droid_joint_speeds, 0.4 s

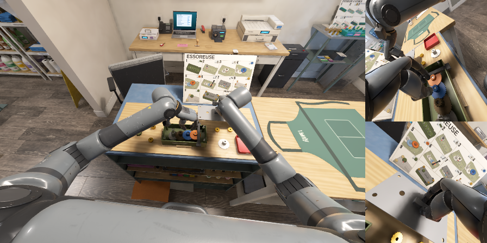R joints 25 25 -30 98 13 -74 37, 629 -152 95, -1 0 -100, 100 4 -1, 10, tips 17 32 123, 25 58 124, 6 58 125, -14 42 56. L joints 30 38 -43 115 60 -68 -16, 491 17 105, 0 0 -100, -26 97 0, 19, tips 17 -29 124, 25 -65 124, 6 -65 125, -13 -40 67. Torso joints 746. Base. Head 6 53. Camera 124 7 643, 60 6 -80, 10 -99 0

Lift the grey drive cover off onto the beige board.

[0.11, 0.09, 0.05, -0.46, 0.20, 0.37, -0.18, 1.00, 0.000, 0.000, 0.000, 0.000, 0.000, 0.000, 0.000, 0.000, 0.000, 0.000, 0.000, 0.000, 0.26, -0.22, -0.17, -0.24, 0.23, -0.08, -0.38, 0.79, 0.000, 0.000, 0.000, 0.000, 0.000, 0.000, 0.000, 0.000, 0.000, 0.000, 0.000, 0.000, 0.002, 0.000, 0.000, 0.000, 0.00, 0.00]
